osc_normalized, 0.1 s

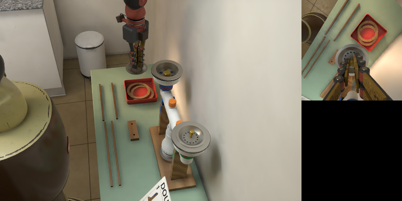R 488 255 270, 0 0 -100, 78 63 0, 9. Camera 351 -675 1011, 15 69 -71, 98 -19 2

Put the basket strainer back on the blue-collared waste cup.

[0.032, -0.024, 0.137, 0.013, 0.002, 0.082, 1.00]
